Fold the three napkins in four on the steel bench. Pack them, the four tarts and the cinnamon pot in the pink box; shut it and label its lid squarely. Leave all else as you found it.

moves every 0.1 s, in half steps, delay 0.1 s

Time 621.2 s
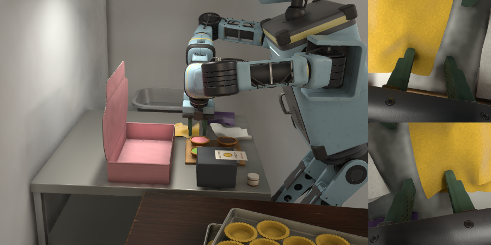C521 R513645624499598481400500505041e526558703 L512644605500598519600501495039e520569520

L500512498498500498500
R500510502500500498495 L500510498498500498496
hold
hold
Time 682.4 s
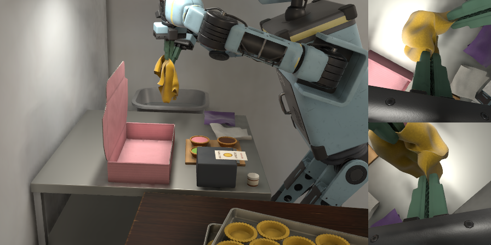C521 R485587646467582453414495551002e541584725 L484579631495598519596499528002e519542553

R511468515516468491500 L513486507504522501500
R511466515516468491500 L513486507504520501500
R511468515516470491500 L513486507502520500500
R510472512514474493500e484458488 L511486506502518500500
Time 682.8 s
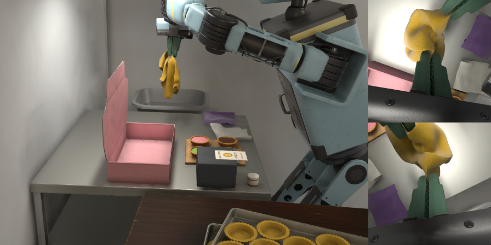C521 R488580649483589457404496528002e537577722 L486576633498598522599499512002e520541553

R508474512512476492500e491450496 L509486506502518500500
R508476512511478494500e495452497 L509490506502516500500
R506478510509482496500e498456498 L509490506502512500500
R505486507507486495500e502468500 L507494504502510500500
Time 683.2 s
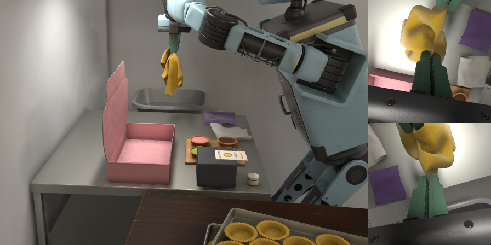C521 R490574652496593464400499509002e535565720 L489573635501597524600500499002e520541554

R503490505505490497500e498478498 L504496501
Re498488498 L502498500500504500500
R500498500 L500498500
hold
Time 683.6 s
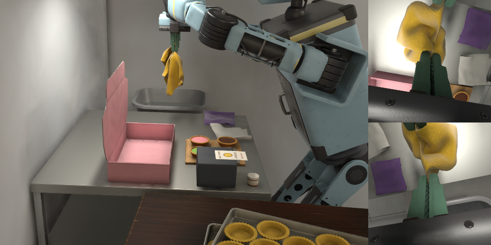C521 R490573652499594466400500505002e535562720 L489573635501597524600500495002e520541554

hold
hold
hold
hold
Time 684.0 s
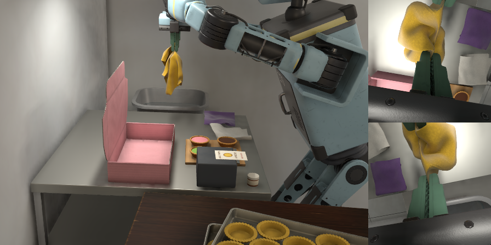C521 R490573652498594466400500505002e535562720 L489573635501597524600500495002e520541554

hold
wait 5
L500498500500500500510
L500496498500500500518
L500494498
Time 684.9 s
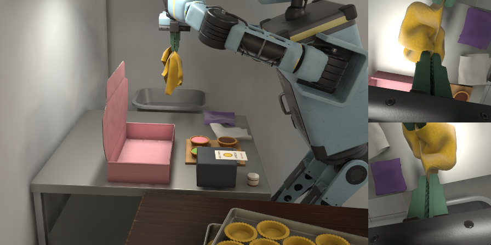C521 R490573652498594466400500505002e535562720 L489573635501597524600500495005e520541554

L500494498500500500511
L500496498
L499498496
L499500485504500501500
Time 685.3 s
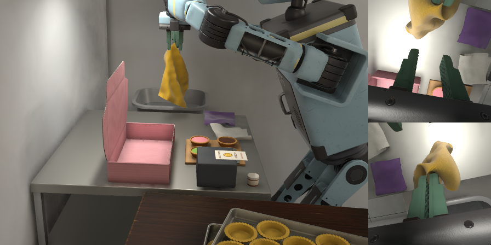C521 R490573652498594466400500505002e535562720 L489571634501597524600500495030e520540554

L499504475508500500503
L498510461513500499500e494514435
L497514450516500500500
L498516444521500498500
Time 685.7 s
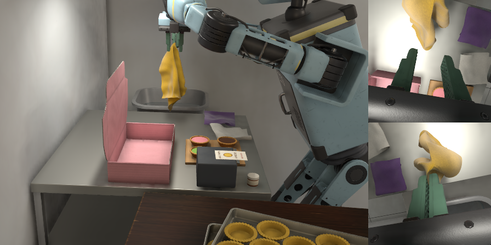C521 R490573652498594466400500505002e535562720 L489572629501596529600500495033e519542545

L499518447525500499503
L500520455525500499500
L499522467523500499500
L498524483521500498500
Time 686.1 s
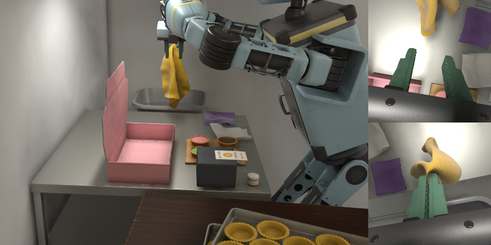C521 R490573652498594466400500505002e535562720 L488577617502588547600501495036e520553523

L499528494519500498500
L501532496521500498500
L499538496523500499500e510546465
L499544496523500499500e514550462
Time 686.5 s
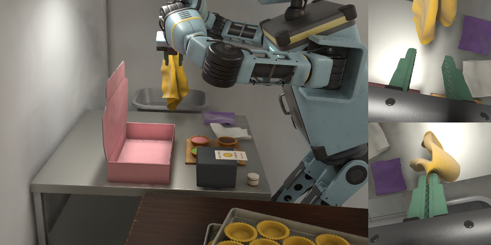C521 R490573652498594466400500505002e535562720 L488583615503580560600500496036e521563515

L500546498523502499500e516554467
L500548500523500499500
L500548500523500499500
L500548498523500499500
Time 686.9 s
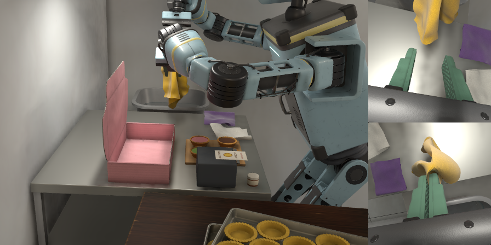C521 R490573652498594466400500505002e535562720 L488593615503568573600500495036e525575509

L500548498523500499500
L498544500521500498500
L500542500518500500500
L500538500516500500500
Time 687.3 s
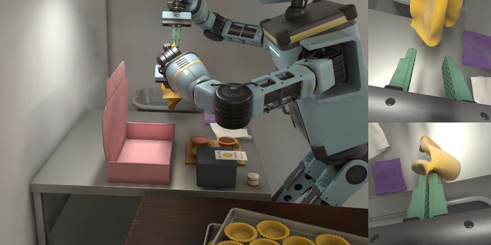C521 R490573652498594466400500505002e535562720 L488602615504557582600500495036e528584506

L500532500513500499500
L500526500510500500500
L500518500508500500500e507514495
L500510500
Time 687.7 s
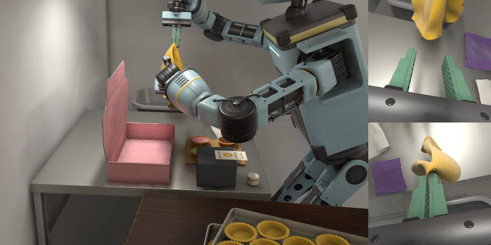C521 R490573652498594466400500505002e535562720 L488609615504548587600500495036e531593505

hold
hold
hold
hold
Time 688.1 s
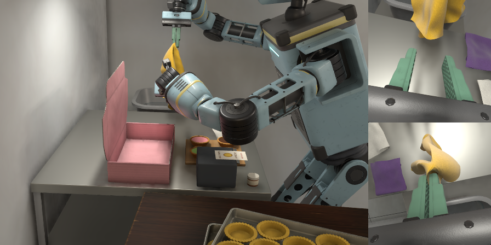C521 R490573652498594466400500505002e535562720 L488610615504547588600500495036e532593504

hold
L500500500
hold
hold
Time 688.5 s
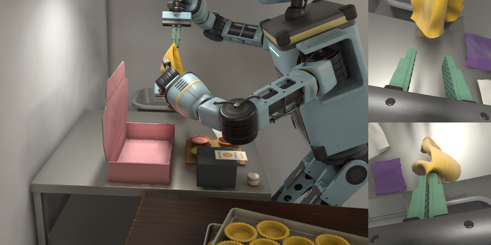C521 R490573652498594466400500505002e535562720 L488610615504547588600500495036e532593504

hold
hold
hold
hold
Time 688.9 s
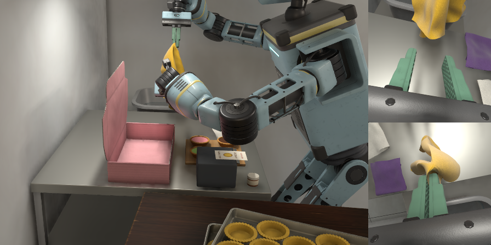C521 R490573652498594466400500505002e535562720 L488610615504547588600500495036e532593504

hold
hold
hold
hold
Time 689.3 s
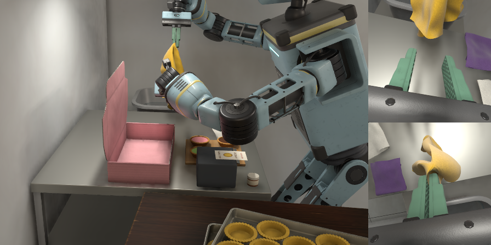C521 R490573652498594466400500505002e535562720 L488610615504547588600500495036e532593504

R502500500500504500500 L504500501500498500500
R502500498500512500500e508490510 L506498501500494500503
R502500498500518500500 L508498502502490500500
R504498499500520500500 L510498500502488500503
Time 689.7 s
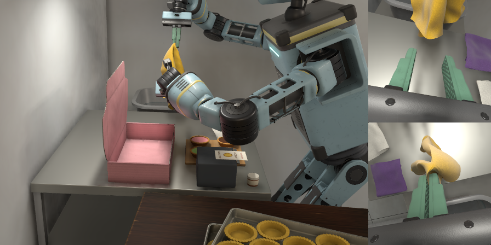C521 R490573652497594466400500509002e535561720 L489610615503547588600500497037e532593504

R502500498500522500500 L510500500500488500500
R502500498500526500500 L509498504502486500500
R504500499500530500500 L511498505502484500500
R506500499500532500500 L511498505502484500503
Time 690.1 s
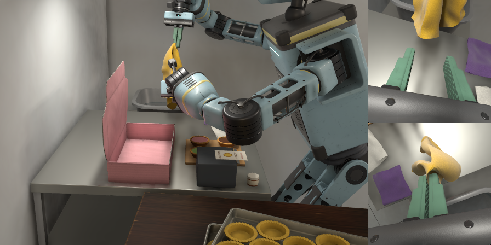C521 R491573652491594467403500526002e537560722 L491610615494546589600500507040e534592500

R506500499500532500500 L507496504502484500500
R504500499500534500500 L505498503502482500500
R505500497500534500500 L503500505502482500500
R507498497500534500500 L503500507502484500503e498494498
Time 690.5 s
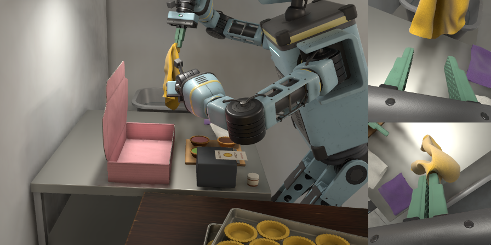C521 R492573652483594470413500549002e538560724 L493609616483545588598500519043e535590498

R504498499500534500500e505488505 L500500508502482500500
R504500499500534500500 L497498512502480500500
R506500499500532500500 L495498515502480500500
R506500499500530500500 L494500517502478500500
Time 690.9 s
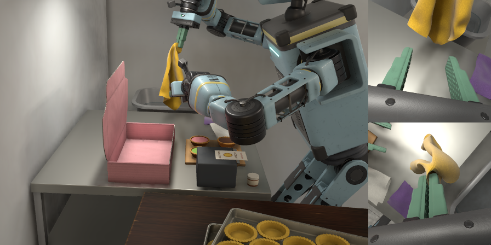C521 R493573651476594476430500572002e539557724 L493609619470543585594500534046e535593499

R504500501500526500500 L492500519502476502500
R504500501500524500500 L493500521502476502503
R504500499500522500500 L494500519502478500500
R504500499500518500500 L494498517502482500500
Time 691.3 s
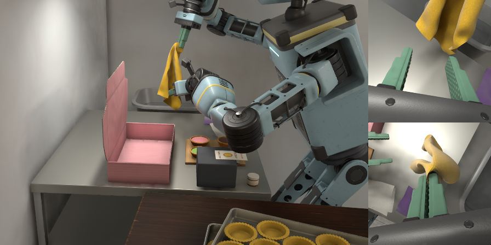C521 R494573651472594482446500584002e538556724 L492609623455542579587500549049e535602506

R502500500500514500500 L495500513502486500500
R502498500500510500500 L496500509502490500500
R502500498500506500500 L499500506500494502500
R500500498
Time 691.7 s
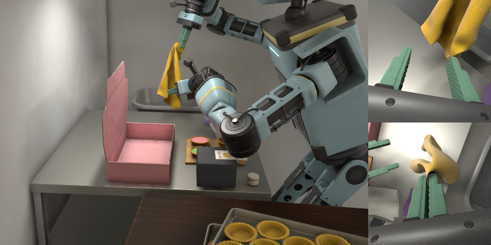C521 R495573651470594484453500589002e538555723 L491609625448541575582499557049e534605510

L500500500500500500500
hold
hold
hold
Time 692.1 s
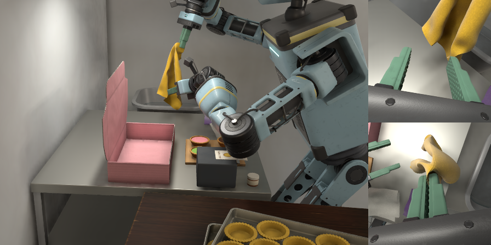C521 R495573651470594485454500589002e538555723 L491609625447541575582500558049e534606511

hold
hold
hold
hold
hold
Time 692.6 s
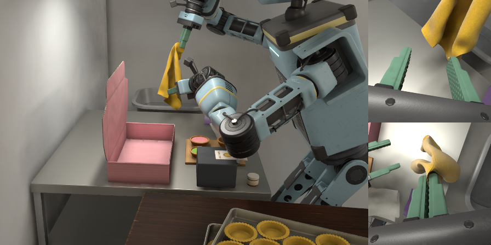C521 R495573651470594485454500589002e538555723 L491609625447541575582500558049e534606511

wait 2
L499502506502500500500
L495504511503502503497
L492506517503504503500
L490508518503506503500
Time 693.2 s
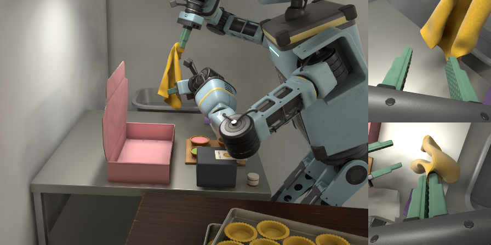C521 R495573651470594485454500589002e538555723 L490609628448539576583500556046e534607512

L491508523505504503500
L491508523505504503500
L489508522503504503500
L487508520502502502497
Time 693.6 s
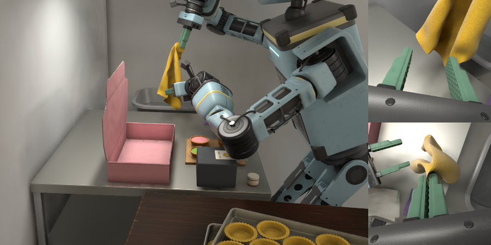C521 R495573651470594485454500589002e538555723 L488611632450535579584500554046e534608515

L490508518502500500497
L490508518
L488508518500500500500
L487508520
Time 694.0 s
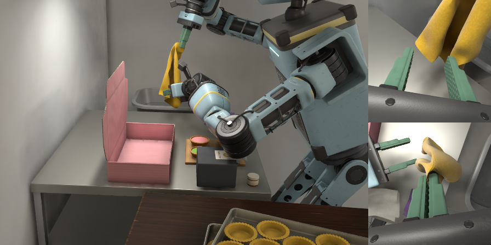C521 R495573651470594485454500589002e538555723 L486613636450534579584500554043e533610518

L488508518
L488508518
L490506516
L491506514
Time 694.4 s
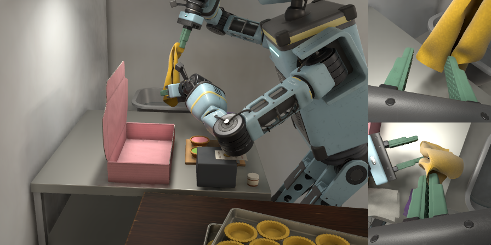C521 R495573651470594485454500589002e538555723 L483614640450534579585500553043e532610523

L494504511
L494504507
hold
L500500502
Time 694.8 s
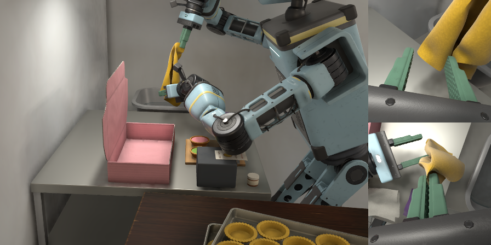C521 R495573651470594485454500589002e538555723 L482615642450534579584500554043e531610525

hold
hold
hold
hold
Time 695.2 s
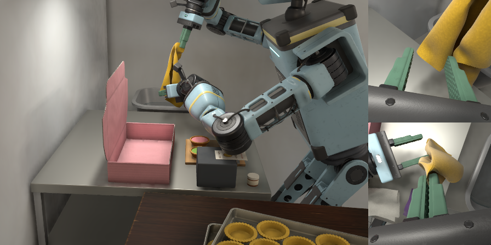C521 R495573651470594485454500589002e538555723 L482615642450534579585500553043e531610525

hold
hold
hold
hold
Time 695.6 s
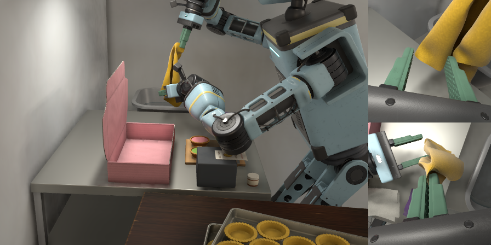C521 R495573651470594485454500589002e538555723 L482615642450534579585500553043e531610525

hold
hold
hold
hold
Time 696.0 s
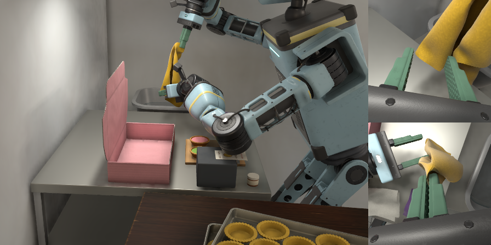C521 R495573651470594485454500589002e538555723 L482615642450534579585500553043e531610525

L501500496500502500500
L504498491502502500497
L506498483502504500500
L509496479502504500500
L511494480502504502500
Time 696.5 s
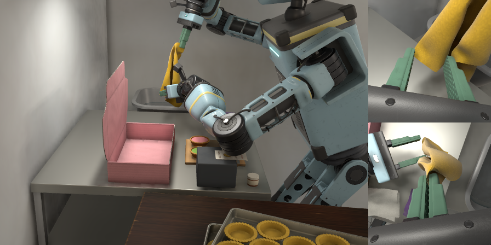C521 R495573651470594485454500589002e538555723 L483615640451533581586500552040e532609521

L511496478502504502500
L511498480502506500500
L508498481502506500496e502484474
L505496485e500486480
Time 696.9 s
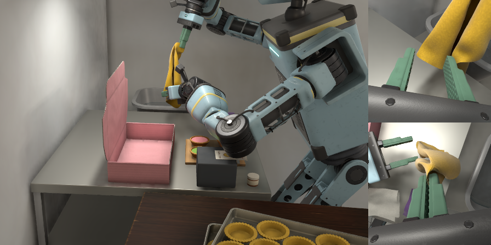C521 R495573651470594485454500589002e538555723 L485614635454532583587500549040e533607516

L505496489502502500500e503492486
hold
hold
hold
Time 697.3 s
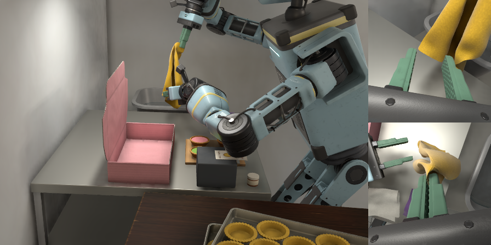C521 R495573651470594485454500589002e538555723 L486613633455531584588500547036e534606514

hold
hold
hold
hold
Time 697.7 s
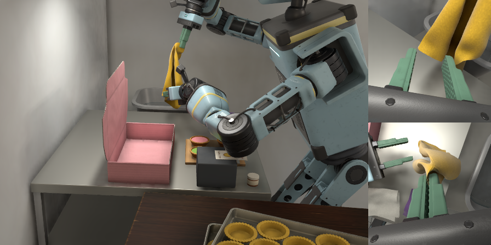C521 R495573651470594485454500589002e538555723 L486613633455531584588500547036e534606514

hold
hold
R498498502502494500500 L505500495
R496498501504488499500 L508498490498498500500
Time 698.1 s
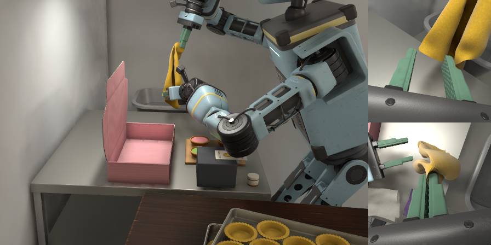C521 R495573651470594485454500589002e538555723 L486613633455531584588500547036e534607513

R496498499505482497500 L511496486498494500500
R496496499507478495500 L512494484498494500500
R494496501509474496500 L516494481498494498500
R492496500511472496500e498478491 L517492479498494498500
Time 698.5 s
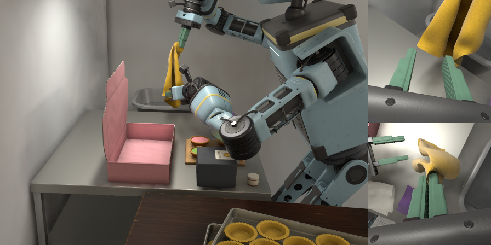C521 R494572651474595485443498582002e537555722 L488613630453532582587500550036e535608512

R492496498511470494500e500470492 L519494480498494500500
R494494501511468494500e497472487 L519492480498492500503
R494498501511466494500e498474489 L519496480497492497500
R492494500511464494500 L516490481498492500500
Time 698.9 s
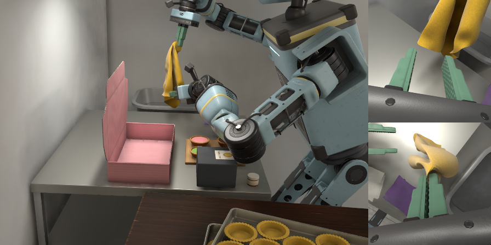C521 R492571651482598488424494565002e536548719 L492611625448534579584500555039e539609508

R492496500511464494500e493478484 L516494481498492500500
R492496500511466494500e497472485 L514494483498492498500
R494498501513468495500e498474483 L514496485497492497500e505498497
R494498499513468497500e498476483 L511496488498494500500e503502497
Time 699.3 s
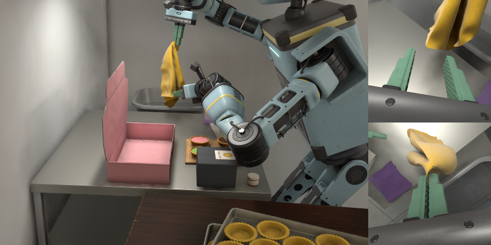C521 R491570651488599491411493545002e536545716 L495610622445536575581500559039e540610507

R494502501515470499500e499474485 L508500492498494500500e502506498
R494496501516470503500e503468484 L506496493498494500500e502504502
R492496500519472506500 L505498497498494498500
R492498500519472508500e501474484
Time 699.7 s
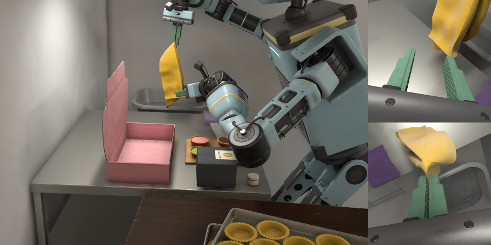C521 R489570651490599500403490522002e535539713 L497609619441537572578500563039e541611506

R491498496519472508500e504468482 L500500502500496500500
R491498496519472506500e500478482 L500502502500494500500
R491500496519470506500e498486483 L503504507500494498500
R490500500519470506500e497490485 L508508512499496496500
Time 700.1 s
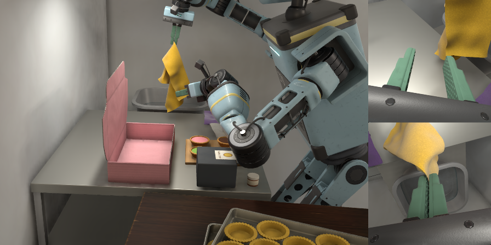C521 R487570650483598512402483496002e535533708 L496608618438537569574501567039e541611507

R501500504494510499500 L498502502500500500500
L500500502
hold
hold
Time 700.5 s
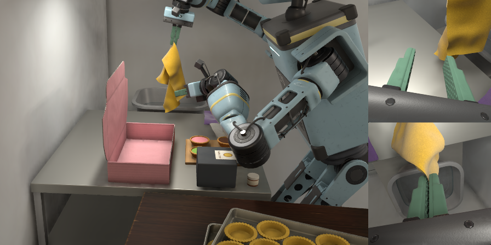C521 R487570651483598512402483497002e535533709 L496608618437537568574501567039e541611507

hold
L498502502500500500500e497494497
Le493486494
hold
